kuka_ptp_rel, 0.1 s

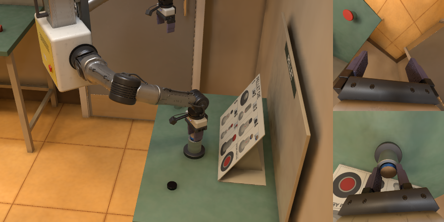R joints 8 107 -32 102 104 -64 3, 350 -615 951, 0 0 -100, 1 100 0, 39. L joints 112 5 -87 81 111 -98 78, 486 -71 1184, 0 0 -100, 0 100 0, 94. Torso joints 303. Camera -431 -1849 2168, 37 71 -60, 89 -46 1

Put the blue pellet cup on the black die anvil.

R: PTP_REL {A1 -0.61, A2 0.06, A3 0.17, A4 -0.08, A5 0.15, A6 0.41, A7 3.37}
R: GRIP(0.0)
L: PTP_REL {A1 -0.01, A2 0.03, A3 -0.01, A4 0.05, A5 -0.01, A6 0.01, A7 0.01}
